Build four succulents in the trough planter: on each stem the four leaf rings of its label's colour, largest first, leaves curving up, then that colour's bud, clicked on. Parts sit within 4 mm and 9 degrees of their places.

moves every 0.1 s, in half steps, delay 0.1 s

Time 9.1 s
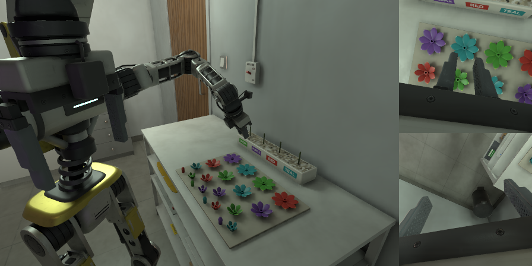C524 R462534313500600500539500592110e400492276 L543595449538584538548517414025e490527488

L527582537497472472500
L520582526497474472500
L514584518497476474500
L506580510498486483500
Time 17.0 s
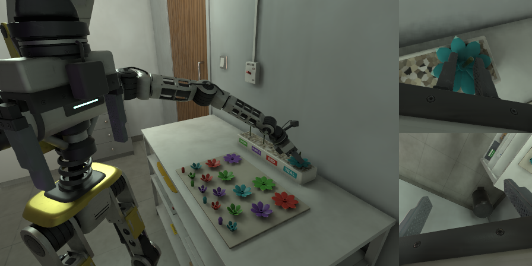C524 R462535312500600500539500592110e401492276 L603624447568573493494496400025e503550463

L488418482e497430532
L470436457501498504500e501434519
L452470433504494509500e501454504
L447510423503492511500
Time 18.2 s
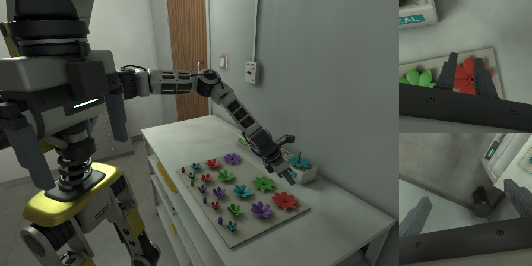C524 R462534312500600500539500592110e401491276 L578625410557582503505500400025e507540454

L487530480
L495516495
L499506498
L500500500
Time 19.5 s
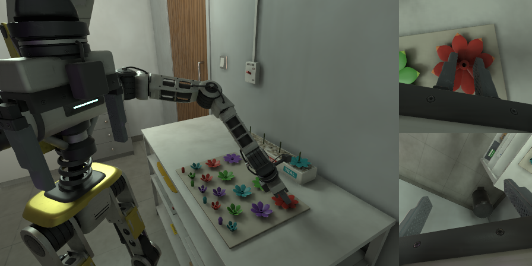C524 R462535312500600500539500592110e401492276 L574639405555584503507500400025e507549447

hold
L500502500502500501484
hold
hold
hold
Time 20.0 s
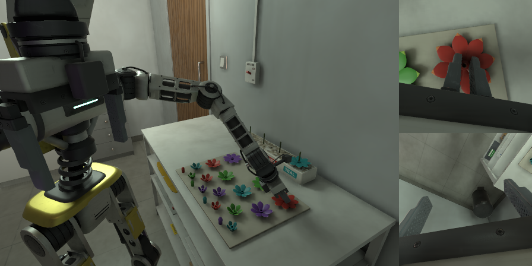C524 R462535312500600500539500592110e401492276 L574639405555584504507500400013e507549446

L500500500
L499484502499500502496
L502462509499500502504
L511448536
L517446567e494456561
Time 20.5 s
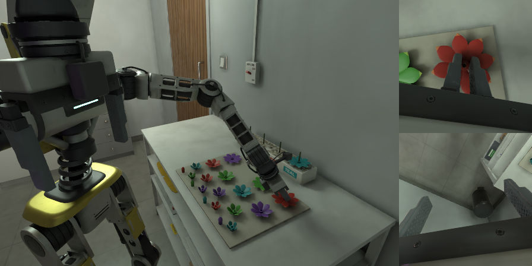C524 R462535312500600500539500592110e400492276 L574634406554584504507500400013e507545451

L524452587e490462566
L524458594e482478572
L523462596500502500500e478490573
L525462596
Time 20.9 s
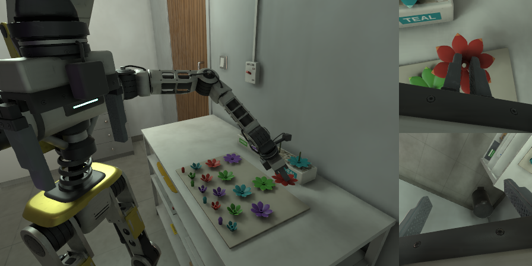C524 R462535312500600500539500592110e400492276 L579624424554584504507500400013e504539466

L526462594
L525462596
L525464596
L525462596
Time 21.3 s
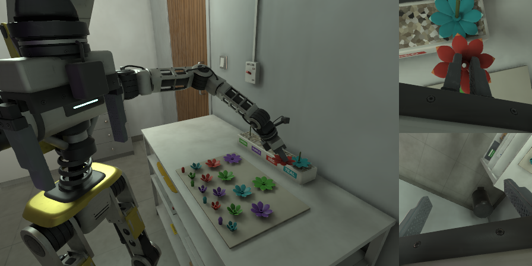C524 R462535312500600500539500592110e400492276 L584616445554584503506500400013e499536477

L523462596
L524466594
L523474583
L517488567e494498507
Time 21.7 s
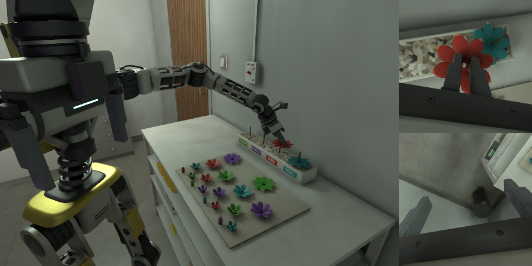C524 R462534312500600500539500592110e400492276 L589609463554584503506500400013e496536482

L510506540
L506518516501502498500
L501518504
hold
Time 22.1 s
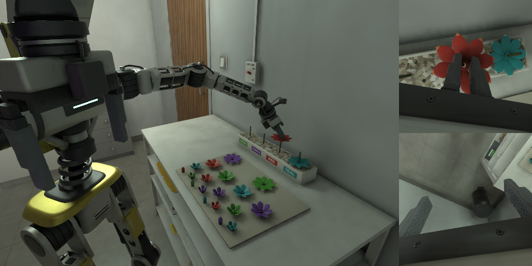C524 R462535312500600500539500592110e401492276 L591610473554584503505500400013e495537482

hold
hold
L501500498
L502502499
L502506499
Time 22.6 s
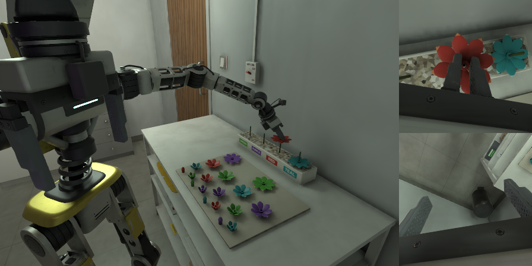C524 R462535312500600500539500592110e401492276 L591610473555584503505500400013e495537482

L501510498
L501510498
L500512500
L500520500
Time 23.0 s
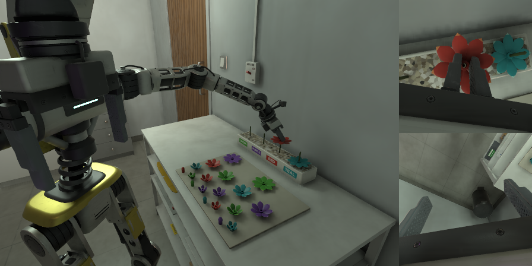C524 R462535312500600500539500592110e401492276 L592612472555584503505500400013e496538482

L500530500
L500540500
L500546500
L500542500
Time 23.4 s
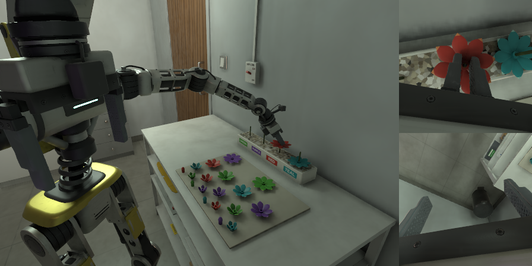C524 R462535312500600500539500592110e401492276 L592619472554584503505500400013e497543479

L500534500
L500520500
L500510500
hold
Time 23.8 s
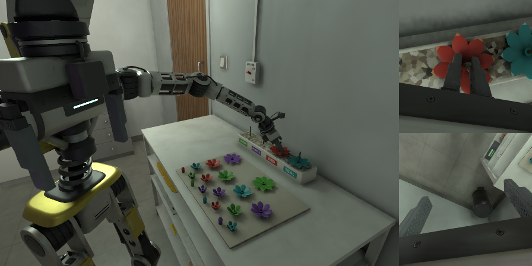C524 R462535312500600500539500592110e401492276 L592625472555584503505500400013e498546477

hold
hold
L500500500500500500512
hold
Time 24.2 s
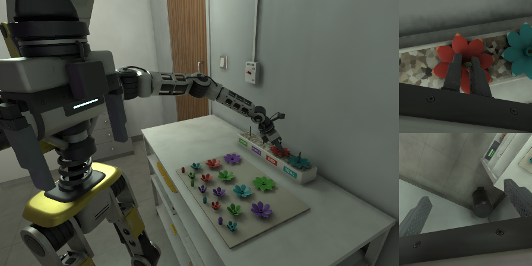C524 R462535312500600500539500592110e401492276 L592626472555584503505500400025e498546477

hold
hold
L500490500
L500470500
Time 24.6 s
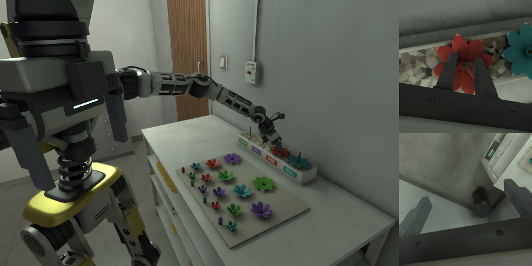C524 R462535312500600500539500592110e401492276 L592626472555584503505500400025e498546477

L491446502
L476426504
L452436510499492502500
L425472517499480502500
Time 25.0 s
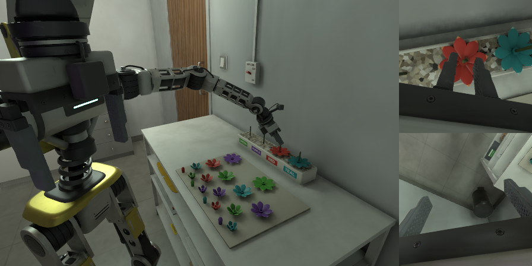C524 R462535312500600500539500592110e401492276 L588613473555584503506500400025e495539483

L408508518500474500500
L403530519500474500500
L404540517500476500500
L404544517500476500500
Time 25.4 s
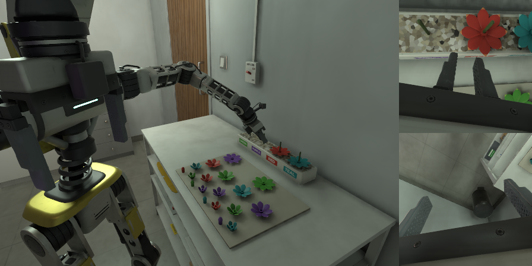C524 R462535312500600500539500592110e401492276 L569615477553584513523500403025e483535496

L404544517499476502500
L404542517499476502500
L410538517500478500500
L419536515500482500500
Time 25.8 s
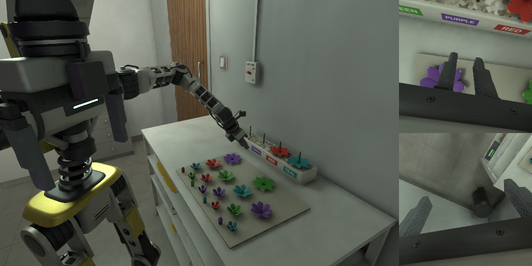C524 R462535312500600500539500592110e401492276 L548624480550584522540500408025e474537503

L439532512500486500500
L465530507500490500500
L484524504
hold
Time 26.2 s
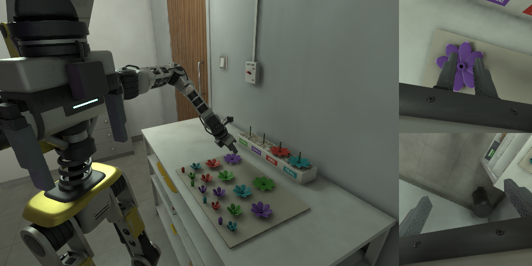C524 R462535312500600500539500592110e401492276 L537631482548584527548500412025e470538505

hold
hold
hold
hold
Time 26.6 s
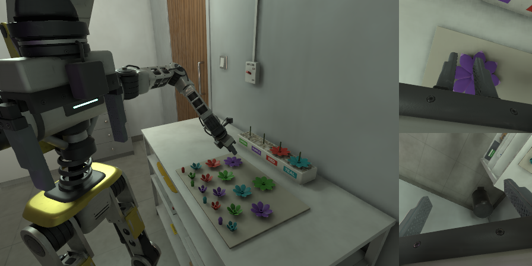C524 R462535312500600500539500592110e401492276 L537632483548584526548500412025e471538504

L500494479499504502500
L499490460500510500500
L500498461500510500500
L499508473500506500500
